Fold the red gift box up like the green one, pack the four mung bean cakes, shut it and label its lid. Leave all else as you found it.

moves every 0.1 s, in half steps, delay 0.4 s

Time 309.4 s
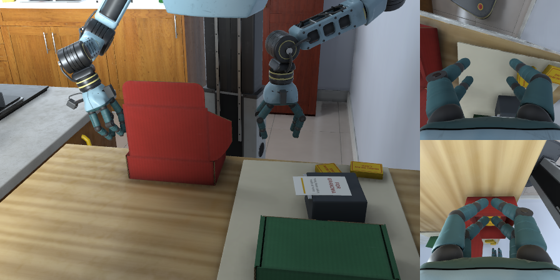C525 R431630533537593492521500598003t518490631i519509631m481510631r481491631e407584614 L542628520500600501600500503065t518540631i519459631m481460631r481540631e606543544

L563550462
L531558484499496499500
L510542496
hold
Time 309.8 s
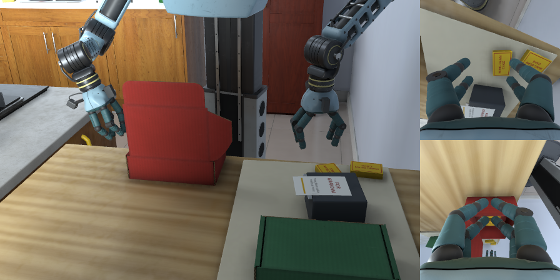C525 R431630533537593492521500598003t518490631i519509631m481510631r481491631e407584614 L563628506500600501599500512065t518540631i519459631m481460631r481540631e609528546

hold
hold
hold
L500498503
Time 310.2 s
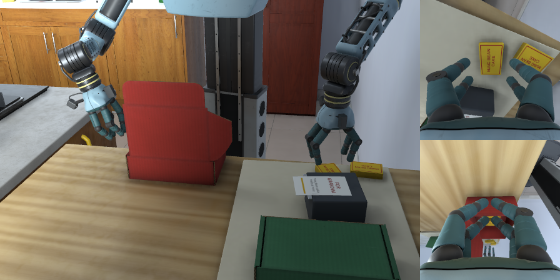C525 R431630533537593492521500598003t518490631i519509631m481510631r481491631e407584614 L570636502500600501599500515065t518540631i519459631m481460631r481540631e609532546

L500502503
L503516506
L503534509
L503544509
L500546506
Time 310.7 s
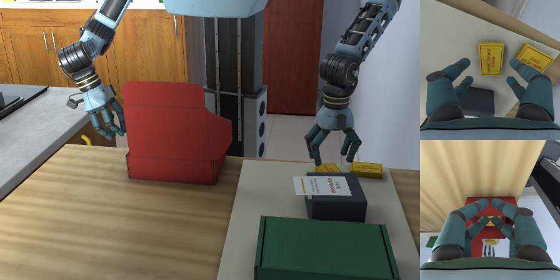C525 R431630533537593492521500598003t518490631i519509631m481510631r481491631e407584614 L570637502500600500599500515065t518540631i519459631m481460631r481540631e609533546

L498540504
L498532504
L500518503
hold
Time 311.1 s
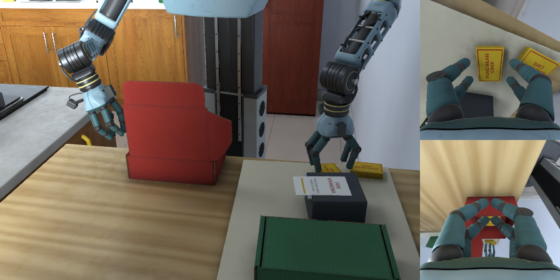C525 R431630533537593492521500598003t518490631i519509631m481510631r481491631e407584614 L570643503500600501599500514065t518540631i519459631m481460631r481540631e609536546

hold
hold
Lt500495500i500505500m500505500r500495500
hold
